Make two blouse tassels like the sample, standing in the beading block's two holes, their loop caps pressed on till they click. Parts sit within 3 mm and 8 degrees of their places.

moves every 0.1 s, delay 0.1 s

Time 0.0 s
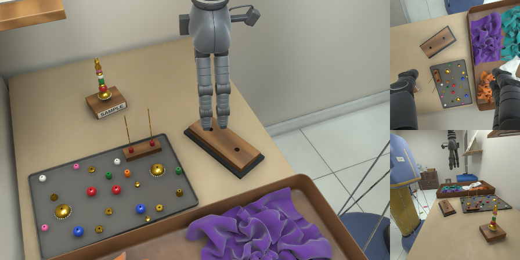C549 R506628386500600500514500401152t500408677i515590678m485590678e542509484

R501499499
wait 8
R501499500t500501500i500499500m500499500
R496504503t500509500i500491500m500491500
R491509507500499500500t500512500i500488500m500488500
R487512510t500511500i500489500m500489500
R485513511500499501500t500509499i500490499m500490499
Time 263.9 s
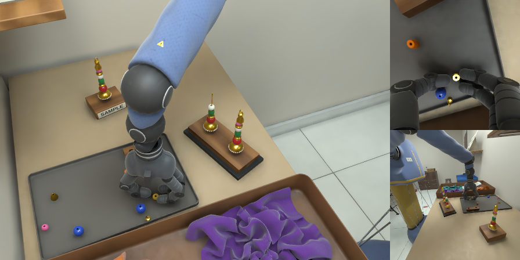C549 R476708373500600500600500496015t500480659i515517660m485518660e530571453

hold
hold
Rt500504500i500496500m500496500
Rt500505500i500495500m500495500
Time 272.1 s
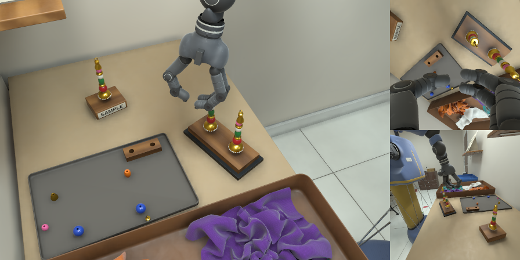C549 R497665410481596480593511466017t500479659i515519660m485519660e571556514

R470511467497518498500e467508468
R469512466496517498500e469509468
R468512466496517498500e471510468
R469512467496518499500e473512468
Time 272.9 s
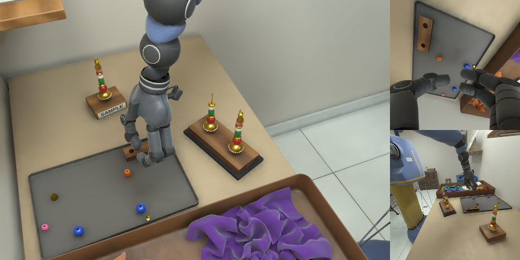C549 R468677380479596481562498422017t500479659i515519660m485519660e544562483

R469512467496518501500e480516466
R468512468496517500500
R466512471495517501500
R464513474495518502500
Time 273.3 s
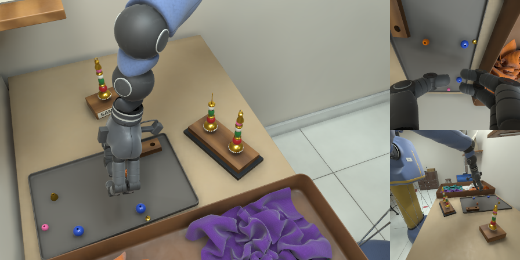C549 R452684364475595481536491407017t500479659i515519660m485519660e533571463

R462514479496518502500
R461514482496516502500e487519465
R460515487497512502500
R459514491498507502500
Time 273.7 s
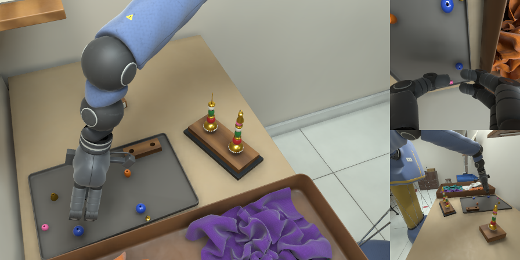C549 R437690355470594482513485402017t500479659i515519660m485519660e529577451

R459514494
R460513496
R468510498
R477506499
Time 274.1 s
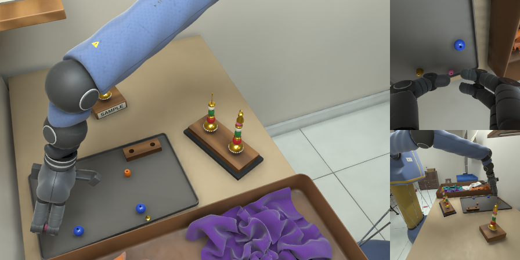C549 R416698351469593482507483402017t500479659i515519660m485519660e524586432

R488502500
hold
hold
hold
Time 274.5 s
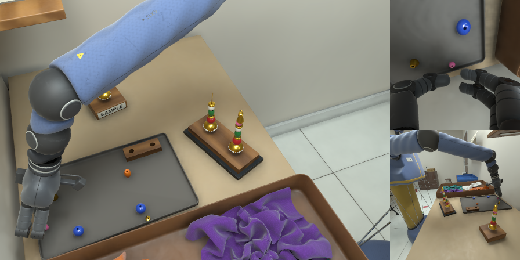C549 R411700351468593482507484402017t500479659i515519660m485519660e524587429

R501504500e499504493
R501509501
R501511501
R502511501
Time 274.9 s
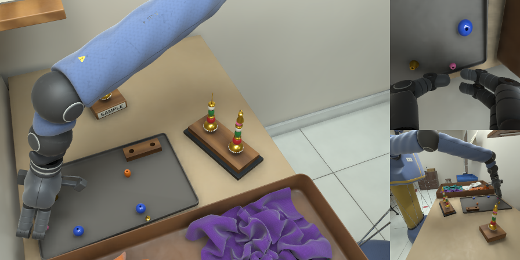C549 R411702351467593482507484402017t500479659i515519660m485519660e524588429

R502511500
R501509499
R501505499
hold
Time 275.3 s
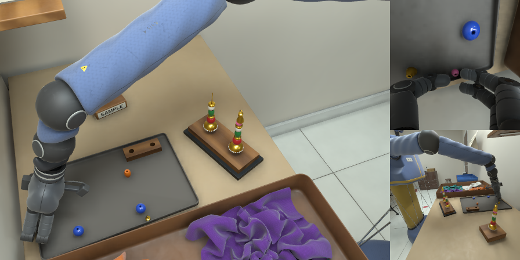C549 R411707352468593482507484402017t500479659i515519660m485519660e524591428

hold
R502498499
Rt500505500i500496500m500496500
Ri500495500m500495500
Rt500505500
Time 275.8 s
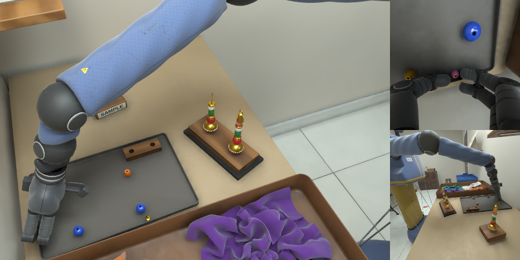C549 R412708352467593482507484402016t500480659i515519660m485519660e524592428

Rt500504500i500495500m500495500
Rt500501500i500499500m500495500
Rt500498500i500500499m500495500
Ri500500499m500495500
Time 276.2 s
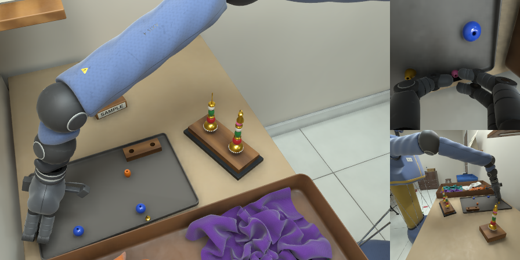C549 R412708352467593482507484402007t500485659i515515661m485513660e524592428

Rt500500499m500499500
Rt500503499i500498500
Ri500497500m500497500
Rt500505500i500496500m500497500
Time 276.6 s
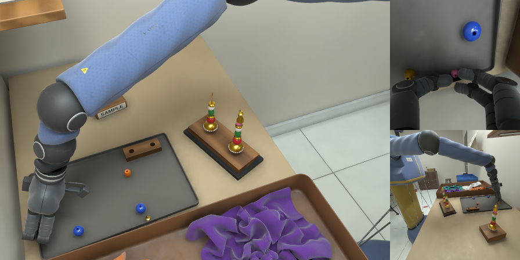C549 R412708352467593482507484402005t500484658i515514660m485510660e524592428

Rt500501499i500499499m500499499
R501497499
R501489499t500502499i500497499m500499500
R503481500t500503499
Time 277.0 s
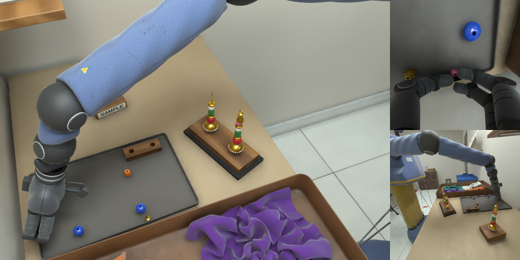C549 R412708352467593482507484402003t500485659i515514660m485508659e524591428

R512477504
R523478508i500499500m500499500
R533481513500499500500t500501500e506485535
R540486517500497500500
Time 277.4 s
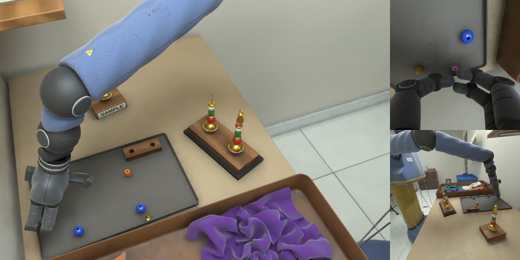C549 R416699354467593482507484402000t500488658i515511659m485506660e525586436

R542487520500491499500i500499500m500499500
R534489518500489499500t500501500
R516494509
R504498500500498499500
